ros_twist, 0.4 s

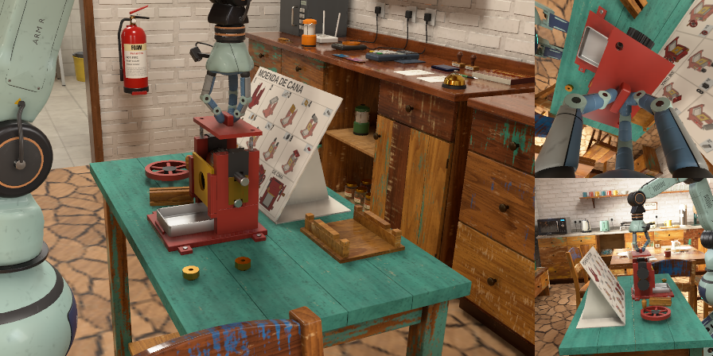R 391 148 238, 0 0 -100, 100 1 0, 5, tips 0 -19 145, 6 5 144, -3 5 145. Base. Camera -23 -994 540, 38 86 -34, 92 -39 2

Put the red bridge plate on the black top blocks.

twist: {linear: {x: -0.004, y: 0.003, z: -0.022}, angular: {x: 0.00, y: -0.02, z: -0.05}}
gripper: {position: 0.044}
thumb: {thumb_x: 0.000, thumb_y: 0.000, thumb_z: 0.000}
index: {index_x: 0.000, index_y: 0.000, index_z: 0.000}
middle: {middle_x: 0.000, middle_y: 0.000, middle_z: 0.000}
cmd_vel: {linear: {x: 0.000, y: 0.000}, angular: {z: 0.000}}
